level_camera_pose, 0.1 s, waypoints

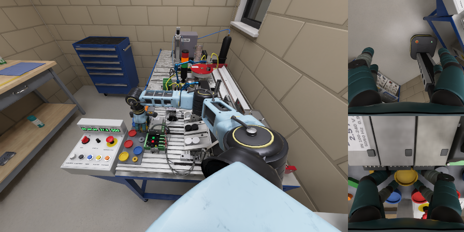R -174 539 425, 0 100 0, -5 0 -100, 29, tips 19 -22 131, 19 23 132, -19 23 132, -19 -23 131. L -443 267 -69, 0 100 0, 70 0 72, 112, tips 19 66 131, 19 -66 131, -19 -66 131, -19 66 131. Base. Head -46 46. Camera 571, 0 72 70, 100 0 0
R456635356500600500495500400029t500500500i500500500m500500500r500500500 L389567233500600500570500572112t500500500i500500500m500500500r500500500 B500500500 E500500

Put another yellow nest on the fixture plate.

R456632356500600500496500400011t500508497i500488496m500486495r500513495 E499498
